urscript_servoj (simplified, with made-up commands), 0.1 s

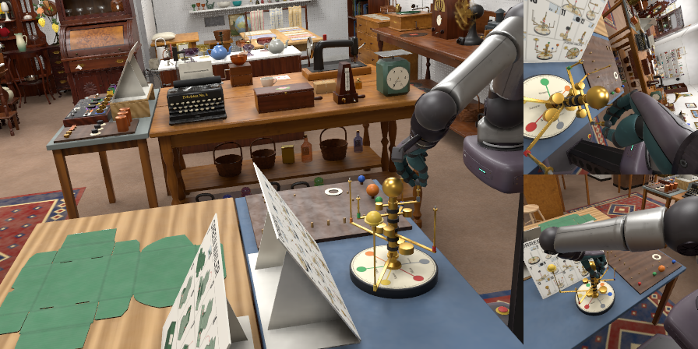R joints -70 44 -34 73 -8 96 92, 400 295 242, -38 -17 -91, 49 -87 -4, 9, tips 15 34 124, 24 58 125, 7 58 125, -10 41 59, -21 40 54. Torso joints 668. Base. Camera 773 1422 736, -1 -93 -36, -99 5 -9
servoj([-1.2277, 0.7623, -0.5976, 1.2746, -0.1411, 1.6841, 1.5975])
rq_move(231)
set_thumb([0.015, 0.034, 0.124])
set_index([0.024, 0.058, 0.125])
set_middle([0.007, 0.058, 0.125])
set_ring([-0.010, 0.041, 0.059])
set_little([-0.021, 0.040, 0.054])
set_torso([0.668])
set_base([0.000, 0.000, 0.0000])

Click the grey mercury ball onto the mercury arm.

servoj([-1.2280, 0.7655, -0.5965, 1.2774, -0.1396, 1.6786, 1.6002])
rq_move(255)
set_thumb([0.015, 0.039, 0.123])
set_index([0.023, 0.056, 0.124])
set_middle([0.006, 0.056, 0.125])
set_ring([-0.011, 0.042, 0.058])
set_base([0.000, 0.000, -0.0005])
